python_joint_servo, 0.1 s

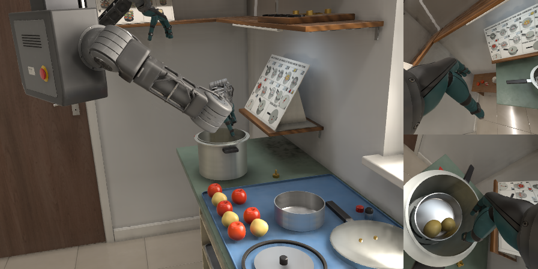R joints 43 32 -57 88 38 -58 -9, 610 -131 182, 18 -26 -95, 64 76 -9, 35, tips 15 12 124, 15 81 125, 6 44 74, -10 40 66. L joints 72 46 -39 103 57 -102 37, 579 264 563, 0 0 -100, -100 0 0, 96, tips 15 12 123, 21 -106 124, 4 -106 125, -13 -107 122. Torso joints 564. Base. Camera -531 -1239 687, 63 71 -31, 74 -67 -6
right.servo_j([0.754, 0.553, -0.996, 1.542, 0.669, -1.019, -0.149])
right.gripper.move(0.035)
right.move_thumb(0.015, 0.012, 0.124)
right.move_index(0.015, 0.081, 0.125)
right.move_middle(0.006, 0.044, 0.074)
right.move_ring(-0.010, 0.040, 0.066)
left.servo_j([1.262, 0.807, -0.686, 1.805, 0.997, -1.775, 0.652])
left.gripper.move(0.096)
left.move_thumb(0.015, 0.012, 0.123)
left.move_index(0.021, -0.106, 0.124)
left.move_middle(0.004, -0.106, 0.125)
left.move_ring(-0.013, -0.107, 0.122)
torso.move(0.564)
base.move(0.000, 0.000, 0.000)

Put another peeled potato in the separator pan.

right.servo_j([0.767, 0.625, -0.994, 1.588, 0.729, -1.020, -0.165])
right.move_middle(0.006, 0.044, 0.073)
left.servo_j([1.263, 0.807, -0.686, 1.804, 0.997, -1.776, 0.651])
